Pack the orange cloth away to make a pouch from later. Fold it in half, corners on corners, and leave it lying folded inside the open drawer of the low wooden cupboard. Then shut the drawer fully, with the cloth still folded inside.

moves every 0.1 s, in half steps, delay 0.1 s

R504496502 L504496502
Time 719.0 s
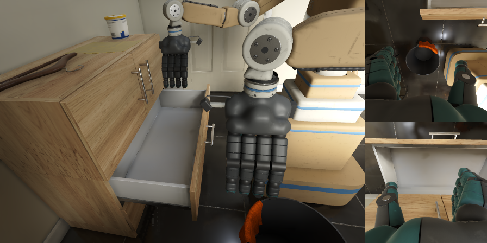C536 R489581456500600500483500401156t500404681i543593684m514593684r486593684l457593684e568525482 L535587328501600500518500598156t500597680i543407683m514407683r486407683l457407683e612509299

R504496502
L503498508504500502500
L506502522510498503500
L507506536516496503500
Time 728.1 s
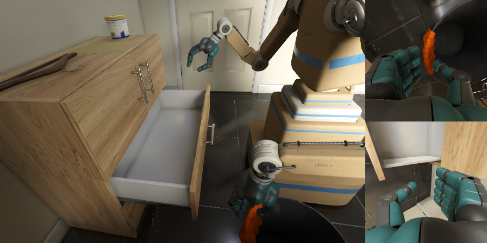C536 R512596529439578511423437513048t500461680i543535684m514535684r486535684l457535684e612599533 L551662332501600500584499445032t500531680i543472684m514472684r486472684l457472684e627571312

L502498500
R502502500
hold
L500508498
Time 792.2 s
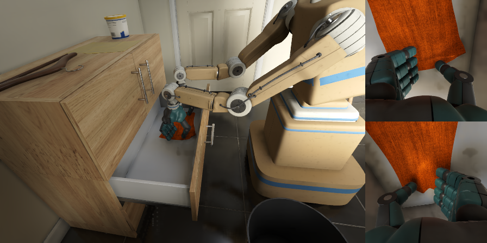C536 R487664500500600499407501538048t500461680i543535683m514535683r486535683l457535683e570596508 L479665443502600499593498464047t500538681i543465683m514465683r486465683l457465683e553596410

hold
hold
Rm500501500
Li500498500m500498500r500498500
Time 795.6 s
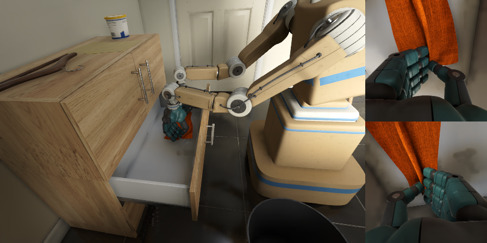C536 R488664500501600499407501538000t500482680i543503683m514503683r486503683l457503683e570597508 L479665443502600499593498464000t500518680i543496684m514496684r486496684l457496684e553596410

Lt500490496i500505498m500505498r500505498l500505498
L504506498t500487494i500506497m500506497r500506497l500506497
Lt500488495
hold
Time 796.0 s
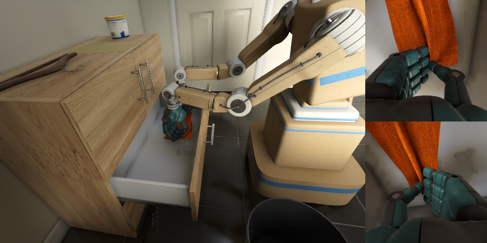C536 R488664500500600499407501538000t500482680i543503683m514503683r486503683l457503683e570597508 L479665444502600499593498464000t500517680i543497683m514496683r486497683l457497683e553596410

Li500505498m500505498r500505498l500505498
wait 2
R506492499502500504500 L506490495502500504500
R504478498503500508500 L506474495503500510500
R502460496503500510500 L504458496503500514500
R502454496505500510500 L502456496503500512500
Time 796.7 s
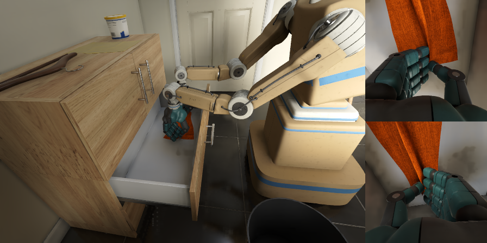C536 R488663500498600500407498538000t500482680i543503683m514503683r486503683l457503683e573599507 L480663443499600500593501464000t500517680i543497683m514497683r486497683l457497683e556600408

R504472496 L502474496501500506500
R502492498
R500500502500500500500
hold
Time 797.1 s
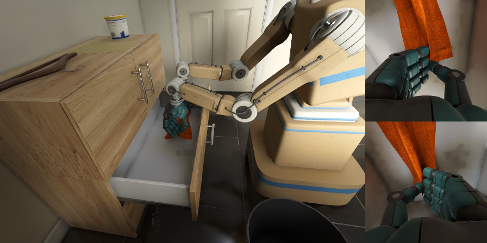C536 R488657499493600502408493538000t500482680i543503683m514503683r486503683l457503683e575601506 L479658442493600501593507464000t500517680i543497683m514497683r486497683l457497683e559602407

R502496500
R502494500 L502494500500500502500
R502480500501500506500 L502478500501502508500
R502466500501500514500 L502462500503502514500
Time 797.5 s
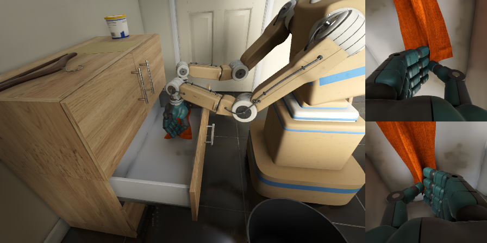C536 R488657500493600502408493538000t500482680i543503683m514503683r486503683l457503683e575601506 L479658442493600501593507464000t500517680i543497683m514497683r486497683l457497683e559602407

R500456498504500520500 L500452500504502518500
R496454498504500522500 L496450500504502520500
R488458497504500522500 L488454497502502522500
R482464496504500522500 L480462496502502522500
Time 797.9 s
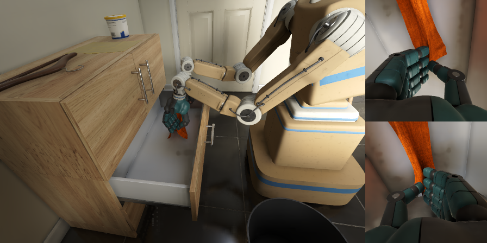C536 R487648500480598504410480538000t500482680i543503683m514503683r486503683l457503683e580605505 L479648443480598504591520463000t500517680i543497683m514497683r486497683l457497683e564606407

R473470494504500522500 L471472494504500522500
R467476495504500522500 L465476495504498522500
R465478493504498522500 L465480493504498522500
R465476493504498522500 L465480493504500522500
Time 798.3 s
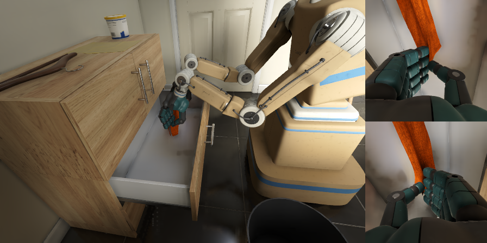C536 R480642499464593506414464537000t500483680i543503683m514503683r486503683l457503683e583607502 L472642442464593506586536463000t500517680i543497683m514497683r486497683l457497683e566608406

R469478495504500520500 L467482495504500520500
R476482496504500518500 L474484496504500518500
R488490497 L488490497
R498494498500500504500 L498494498500500504500
